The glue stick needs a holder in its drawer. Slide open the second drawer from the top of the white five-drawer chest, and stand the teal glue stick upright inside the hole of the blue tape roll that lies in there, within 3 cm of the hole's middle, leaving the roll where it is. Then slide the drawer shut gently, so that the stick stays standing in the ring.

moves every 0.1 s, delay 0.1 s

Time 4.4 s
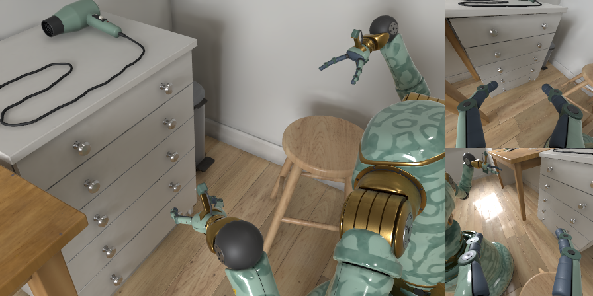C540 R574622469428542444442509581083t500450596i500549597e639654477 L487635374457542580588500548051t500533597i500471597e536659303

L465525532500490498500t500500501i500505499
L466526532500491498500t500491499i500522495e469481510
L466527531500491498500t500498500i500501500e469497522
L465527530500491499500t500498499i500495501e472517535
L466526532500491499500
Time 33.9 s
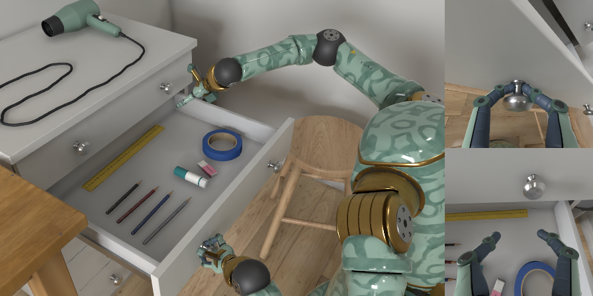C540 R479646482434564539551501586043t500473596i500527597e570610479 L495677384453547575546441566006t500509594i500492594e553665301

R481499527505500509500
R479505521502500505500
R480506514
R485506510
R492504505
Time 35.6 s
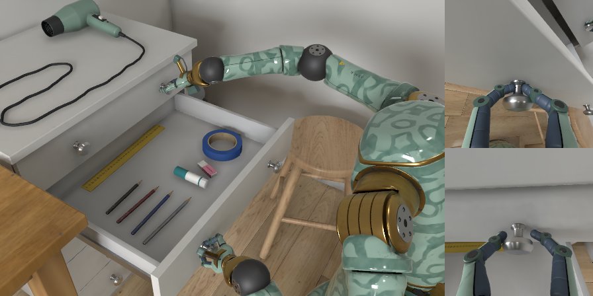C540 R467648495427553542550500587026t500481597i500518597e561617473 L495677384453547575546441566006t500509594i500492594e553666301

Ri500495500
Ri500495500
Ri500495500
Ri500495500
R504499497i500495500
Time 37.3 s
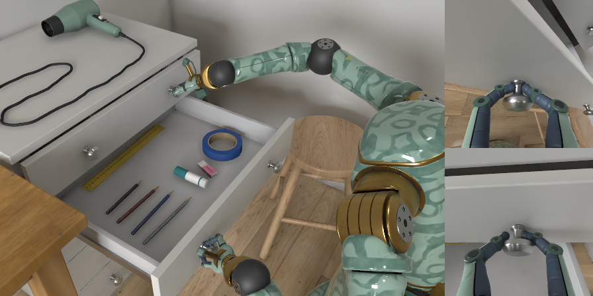C540 R473648491427553542550500586014t500483595i500508595e567615478 L495677384453547575546441566006t500509594i500492594e553666301

R502499500500500500500t500496500i500503500
R502499499t500491500i500514500
R503498499t500489500i500517500
R503497499t500493500i500516500
R503495499t500501501i500507501
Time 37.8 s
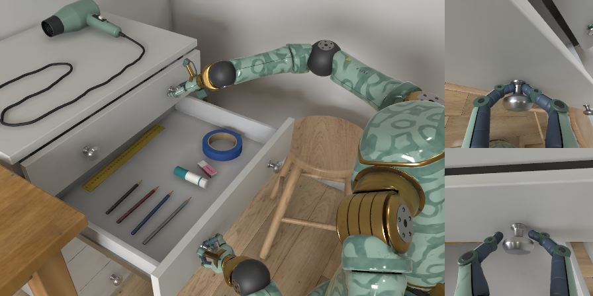C540 R473648491427553543551500586039t500472596i500522596e568616478 L495677384453547575546441566006t500509594i500492594e553666301

R506490497i500501501
R511486494
R520490485499500499500t500501500e512501509
R527497474498500497500e514510511
R526506466498501497500e507518507
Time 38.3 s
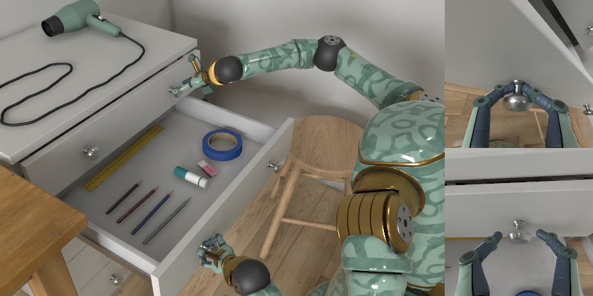C540 R478643487427553543550500586040t500475597i500525597e572615481 L495677384453547575546441566006t500509594i500492594e553666301

R521513461498501497500e500525502
R515519458498501496500e492531496
R511522457498502496500e485536489
R509523457498502497500e484537485
R509524456498501497500e484537481
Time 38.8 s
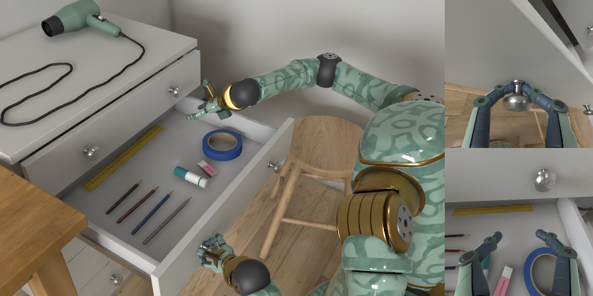C540 R488653463432561542553500585040t500475596i500525597e569633479 L495677384453547575546441566006t500509594i500492594e553666301

R509524456498501497500e484539477
R508524458498501497500e486540473
R502527466498501497500e489538471
R495529476498501497500e493534472
R491525489e498526479
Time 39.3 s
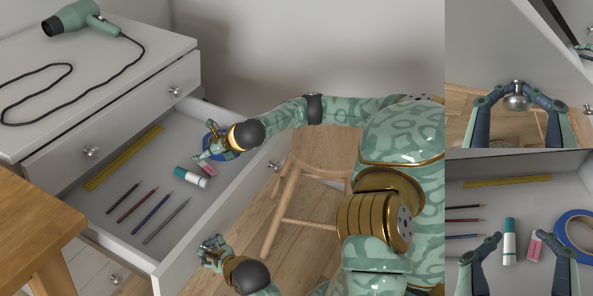C540 R491666443436566541554500584040t500475596i500525597e563650468 L495677384453547575546441566006t500509594i500492594e553666301

R490518500e501517487
R494509504e501508494
Re500503498
hold
hold
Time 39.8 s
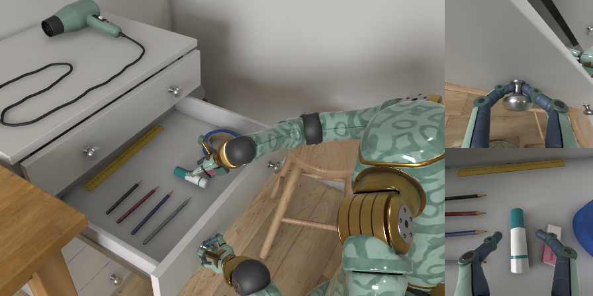C540 R487674441437567541555500584040t500475596i500525597e563658462 L495677384453547575546441566006t500509594i500492594e552666301

hold
R499500501498500496500
R498500502496500493500e496500494
R497498502494500490500
R497499501492500488500e492497491
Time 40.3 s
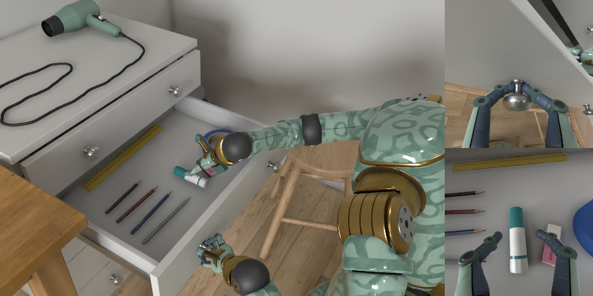C540 R486675442443573537555500584040t500475596i500525597e561658460 L495677384453547575546441566006t500509594i500492594e552666301

R501499500500500500500 L501499500500500500500
hold
hold
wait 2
R504494498
R507489496
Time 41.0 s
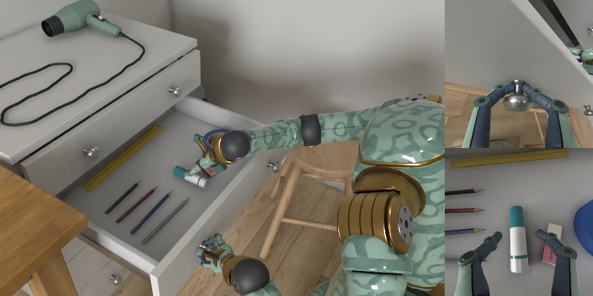C540 R486674442443573537555500584040t500475596i500525597e561658460 L494677384453548574545441567006t500509594i500492594e552666302

R508487496
R507489497 L501499499
R505493498
hold
hold
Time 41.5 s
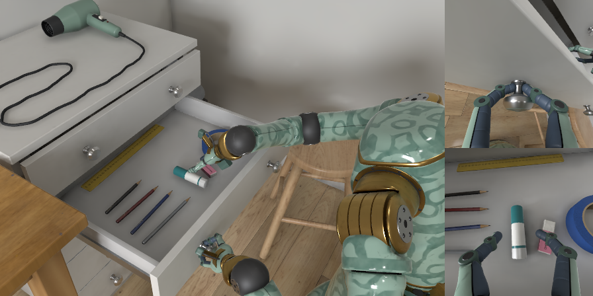C540 R489670440443573537555500584040t500475596i500525597e561657461 L494677384453548574545441567006t500509594i500492594e552666301

L501499500
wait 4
R500499500
hold
hold
hold
Re499494504
Re497484510
Re496478513
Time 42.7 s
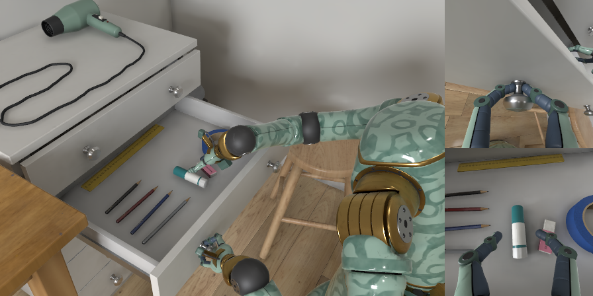C540 R489670440443573537555500584040t500475596i500525597e561656461 L494677384453548574545441567006t500509594i500492594e552666302

Re496475512
Re497478509
hold
hold
hold
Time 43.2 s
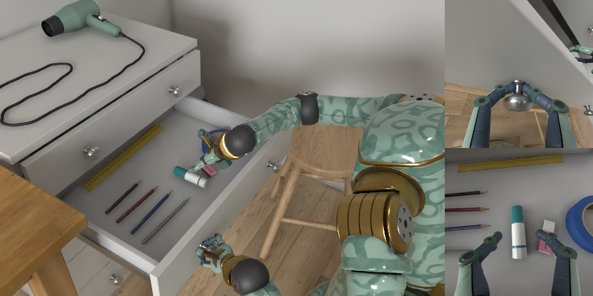C540 R489670440443573537555500584040t500475596i500525597e559645466 L494677384453548574546441567006t500509594i500492594e552666301

R498501501498500497500
R496503502496500494500
R494505504494499492500e497506493
R493506505493499490500e496506491
R494505504494500491500
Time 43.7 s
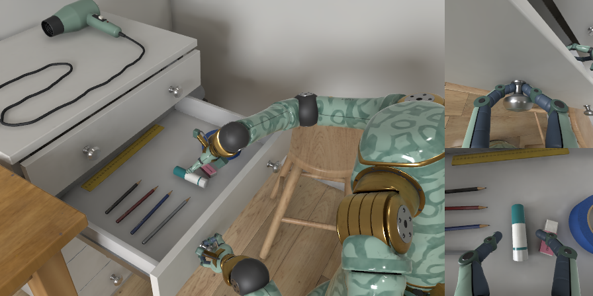C540 R487671441449580533554500584040t500475596i500525597e558646465 L494677384453548574546441567006t500509594i500492594e552666301

R495503503496500493500
R498501502
R500500501499500499500
hold
hold
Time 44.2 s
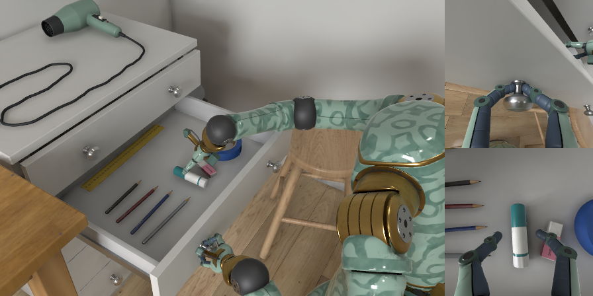C540 R485673442458587527554500584040t500475596i500525597e556646462 L494677384453548574546441567006t500509594i500492594e552666302

R498509503t500505500i500495500
R494518505
R493519505t500505500i500495500
R494516504t500505500i500495500
R497509502t500505500i500495500
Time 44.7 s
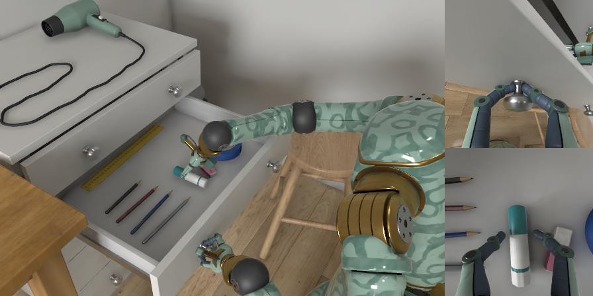C540 R482680444458587527554500584031t500479596i500521597e556649461 L494677384453548574546441567006t500509594i500492594e552666302

Rt500505500i500495500
Rt500505500i500495500
Rt500502500i500498500
Rt500502499i500496499
Ri500495498
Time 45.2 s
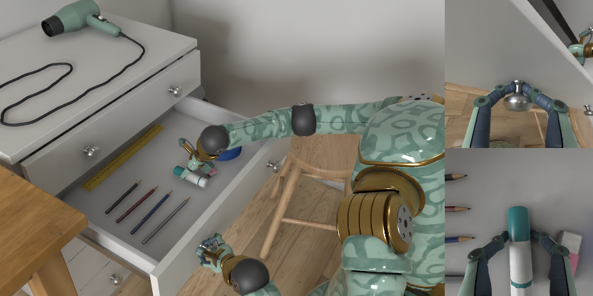C540 R481682444458587527554500584022t500484597i500517597e556650460 L494677384453548574546441567006t500509594i500492594e552666302

Rt500504499i500494498
Ri500495499
hold
R504494502501500501500
R507488505502500503500
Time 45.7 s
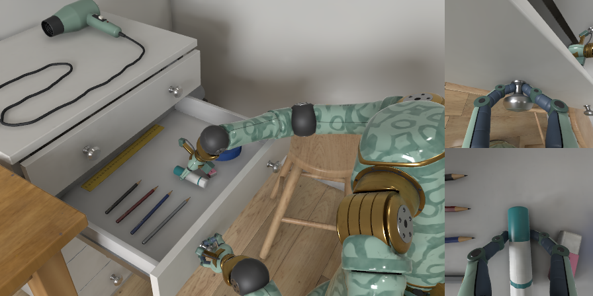C540 R482681445458586527554500584021t500484597i500517597e557650461 L494677384453548574546441567006t500509594i500492594e552666302

R509483507502500504500
R511481508502500504500e507493514 L501500501
R511480508502500504500 L501500501501501500500
R511480508502500504500
R511479509503500504500
